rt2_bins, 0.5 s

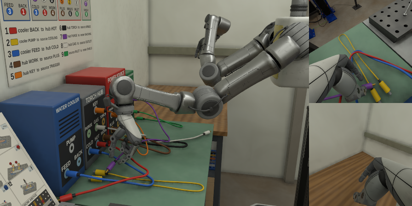R 505 -441 293, 37 21 -91, 43 -90 -3, 18, tips 15 27 134, 16 75 136, 7 47 80, -11 43 71. L 666 550 66, 50 15 -86, 87 -9 49, 6, tips 16 -35 133, 17 -68 135, 7 -47 78, -11 -43 70. Base. Camera 330 1410 507, 22 -94 -27, -97 -23 0

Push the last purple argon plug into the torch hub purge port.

0 128 128 128 128 128 128 212 128 128 128 128 128 128 128 128 128 128 128 128 138 131 111 127 129 129 217 128 128 128 128 128 128 128 128 128 128 128 128 128 128 128
